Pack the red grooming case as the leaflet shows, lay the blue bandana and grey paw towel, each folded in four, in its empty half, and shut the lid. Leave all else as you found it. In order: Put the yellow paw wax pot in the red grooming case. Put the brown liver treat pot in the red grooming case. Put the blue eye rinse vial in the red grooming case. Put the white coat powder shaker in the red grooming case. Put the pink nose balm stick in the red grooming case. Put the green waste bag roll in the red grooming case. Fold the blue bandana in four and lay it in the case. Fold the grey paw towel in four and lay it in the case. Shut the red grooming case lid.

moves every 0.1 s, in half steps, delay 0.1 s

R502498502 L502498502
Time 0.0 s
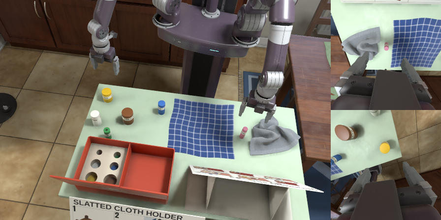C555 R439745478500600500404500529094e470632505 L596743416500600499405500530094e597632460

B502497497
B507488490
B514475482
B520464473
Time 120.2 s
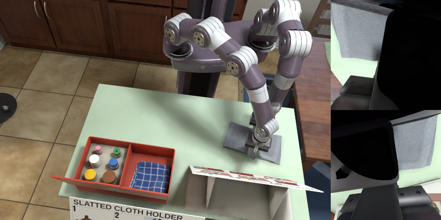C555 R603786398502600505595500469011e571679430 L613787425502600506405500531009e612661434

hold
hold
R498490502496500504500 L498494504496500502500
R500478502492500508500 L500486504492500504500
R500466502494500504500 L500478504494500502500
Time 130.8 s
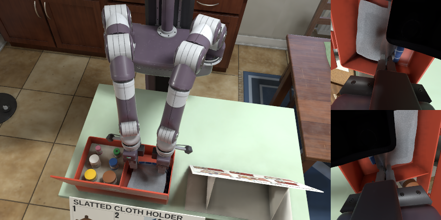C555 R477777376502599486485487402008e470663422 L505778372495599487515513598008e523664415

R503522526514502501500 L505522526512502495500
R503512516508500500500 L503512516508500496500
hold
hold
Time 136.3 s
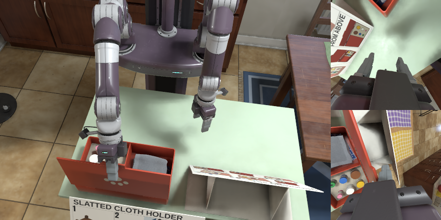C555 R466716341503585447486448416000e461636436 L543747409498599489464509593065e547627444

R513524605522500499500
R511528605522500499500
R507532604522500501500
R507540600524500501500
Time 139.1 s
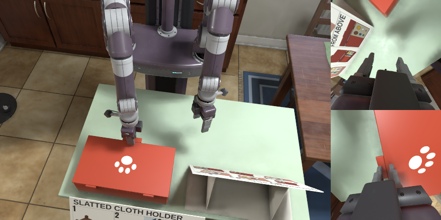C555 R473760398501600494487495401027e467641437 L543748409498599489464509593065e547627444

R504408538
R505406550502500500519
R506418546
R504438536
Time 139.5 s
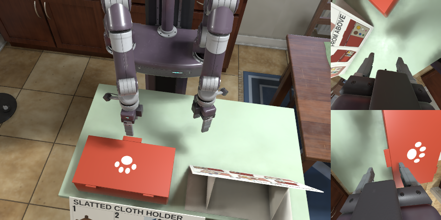C555 R474741406501600494487494401076e465627453 L543747409498599489464509593065e547627444

R503466520
hold
hold
hold
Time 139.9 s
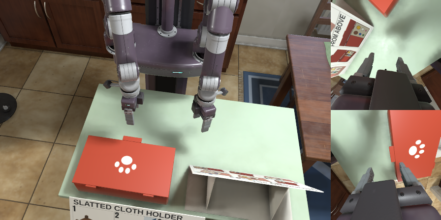C555 R475735410500600495487495401076e465625456 L543747409498599489464509593065e547627444

hold
hold
hold
hold
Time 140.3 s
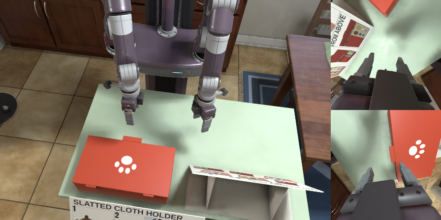C555 R475735410501600495487495401076e465625456 L543747409498599489464509593065e547627444

hold
hold
hold
hold
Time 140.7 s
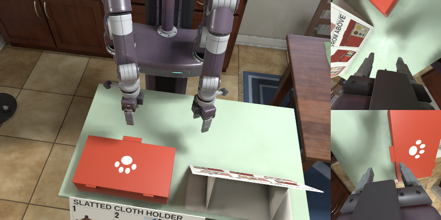C555 R475735410501600495487495401076e465625456 L543747409498599489464509593065e547627444

done
